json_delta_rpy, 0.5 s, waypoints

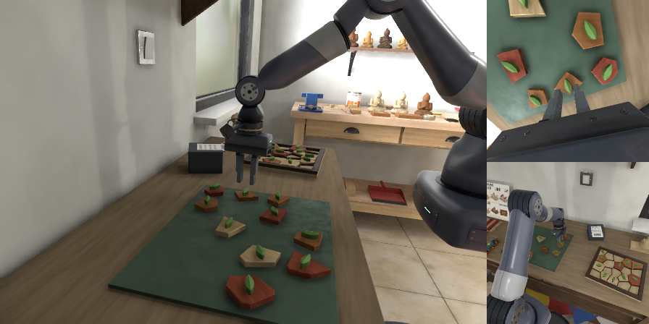R 598 70 64, 0 0 -100, 100 -9 0, 24. Base. Camera 424 788 344, 24 -92 -30, -96 -26 5

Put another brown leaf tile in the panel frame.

{"arm": {"position": {"x": -0.5, "y": -1.4, "z": -28.5}, "rotation": {"roll": -0.1, "pitch": -0.4, "yaw": 0.8}}, "base": {"forward": 0.0, "left": 0.1, "turn_left": 0.0}}
